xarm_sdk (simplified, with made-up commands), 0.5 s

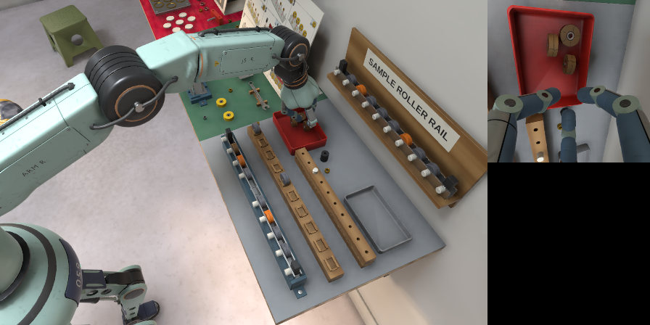R 735 130 94, 29 -2 -96, 82 -52 25, 23, tips 0 -20 146, 17 10 146, -17 10 146. Base. Camera 363 -402 778, 19 55 -81, 92 -39 -5
arm.set_servo_cartesian([735.3, 130.0, 93.9, 165.2, -7.8, 59.6])
arm.set_gripper_position(140)
arm.move_thumb(0.0, -19.6, 146.3)
arm.move_index(17.3, 10.3, 146.4)
arm.move_middle(-16.8, 9.6, 146.4)
base.move(0.0, 0.0, 0.0)

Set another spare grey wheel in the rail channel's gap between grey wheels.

arm.set_servo_cartesian([653.4, 46.7, 97.1, 175.7, -2.3, 58.7])
arm.set_gripper_position(141)
arm.move_thumb(0.0, -19.6, 146.4)
arm.move_index(17.4, 10.2, 146.4)
arm.move_middle(-16.5, 9.4, 146.4)
base.move(0.1, 0.0, 0.0)
